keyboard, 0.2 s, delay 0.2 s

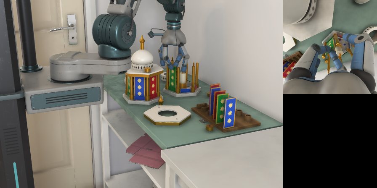R 133 414 1577, 0 100 0, 78 0 62, 0, tips 0 -9 157, 64 0 158, 0 9 157, -64 0 157. Base. Camera 1304, 0 33 95, 100 1 0

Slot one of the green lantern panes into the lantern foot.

> a1 f4 s1
